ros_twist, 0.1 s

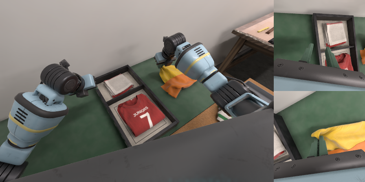R 652 -304 901, 37 3 -93, 9 -100 0, 2. L 531 89 957, 49 -19 -85, -3 -98 20, 36. Base. Head -15 52. Camera 130 -19 1398, 59 -16 -79, -26 -97 0

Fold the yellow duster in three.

right_twist: {linear: {x: 0.106, y: -0.011, z: 0.142}, angular: {x: 0.03, y: -0.56, z: -0.01}}
right_gripper: {position: 0.000}
left_twist: {linear: {x: 0.000, y: 0.000, z: 0.000}, angular: {x: 0.00, y: 0.00, z: 0.00}}
left_gripper: {position: 0.036}
cmd_vel: {linear: {x: 0.000, y: 0.000}, angular: {z: 0.00}}
head: {pan: 0.00, tilt: 0.00}
